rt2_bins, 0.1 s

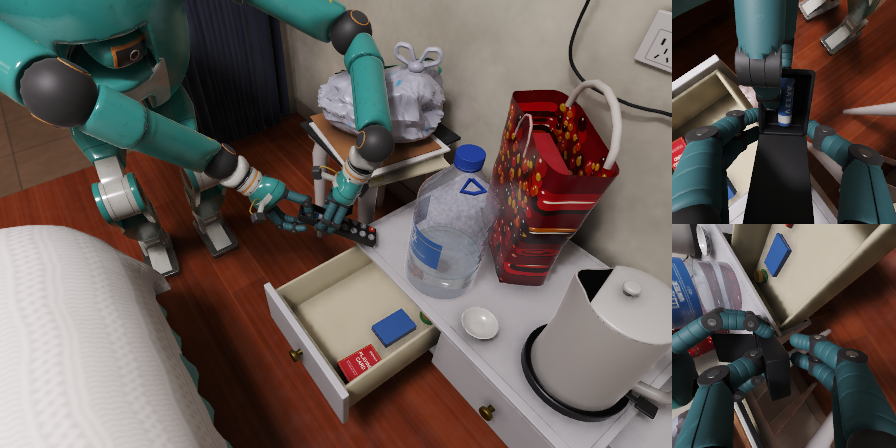R 470 247 406, 40 59 -70, -43 -56 -71, 13, tips 0 -16 143, 12 14 144, -12 14 144. L 483 288 407, -27 -36 -89, -81 58 1, 43, tips 0 30 145, 12 -31 147, -12 -31 146. Camera 1076 -22 1086, -60 34 -72, 51 86 -2

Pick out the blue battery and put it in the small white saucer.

0 127 127 127 127 128 128 206 128 116 134 128 137 132 128 137 132 128 128 128 128 128 128 197 128 128 128 128 128 128 128 128 128
